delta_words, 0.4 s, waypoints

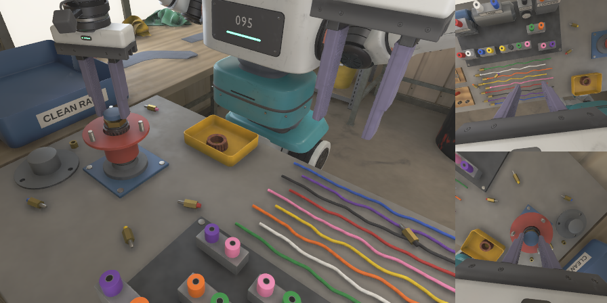R -227 319 534, 0 100 1, -99 0 16, 39. L 157 208 338, 0 100 0, -78 0 63, 56. Base. Camera 1326, 1 62 79, 100 -2 0

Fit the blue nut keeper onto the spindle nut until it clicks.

R left 1 down 13 tipaway 0 close 39 L right 0 B500500500
